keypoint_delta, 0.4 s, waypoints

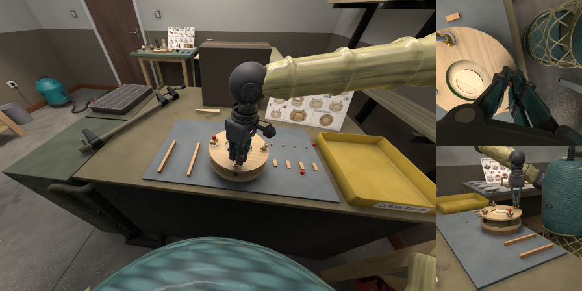R 64 352 320, -1 100 1, -64 0 -77, 9. Camera 517, 0 69 73, 100 0 0

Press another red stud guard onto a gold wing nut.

R500509500497500497503500504
